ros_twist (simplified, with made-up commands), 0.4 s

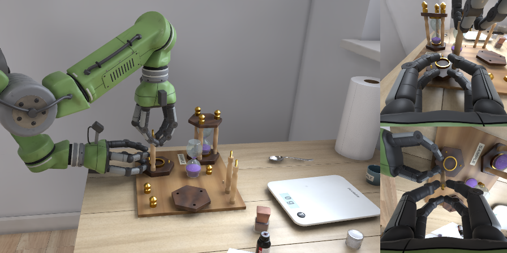R 470 44 126, 0 -1 -100, 95 30 0, 8, tips 18 -13 146, 18 11 146, -18 6 146, -18 -5 146. L 438 85 49, 98 11 -16, 11 -99 1, 13, tips 18 15 146, 18 -15 146, -18 -15 146, -18 15 147. Base. Camera 414 -733 506, 16 90 -41, 99 -16 4

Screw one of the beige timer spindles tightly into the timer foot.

right_twist: {linear: {x: -0.001, y: 0.000, z: 0.002}, angular: {x: 0.01, y: 0.01, z: -0.07}}
right_gripper: {position: 0.013}
right_thumb: {thumb_x: 0.000, thumb_y: -0.021, thumb_z: 0.004}
right_index: {index_x: 0.000, index_y: 0.026, index_z: 0.009}
right_middle: {middle_x: 0.000, middle_y: 0.024, middle_z: 0.008}
right_ring: {ring_x: 0.000, ring_y: -0.026, ring_z: 0.007}
left_twist: {linear: {x: 0.000, y: 0.000, z: 0.000}, angular: {x: 0.00, y: 0.00, z: 0.00}}
left_gripper: {position: 0.014}
left_thumb: {thumb_x: 0.000, thumb_y: 0.000, thumb_z: 0.000}
left_index: {index_x: 0.000, index_y: 0.000, index_z: 0.000}
left_middle: {middle_x: 0.000, middle_y: 0.000, middle_z: 0.000}
left_ring: {ring_x: 0.000, ring_y: 0.000, ring_z: 0.000}
cmd_vel: {linear: {x: 0.000, y: 0.000}, angular: {z: 0.000}}
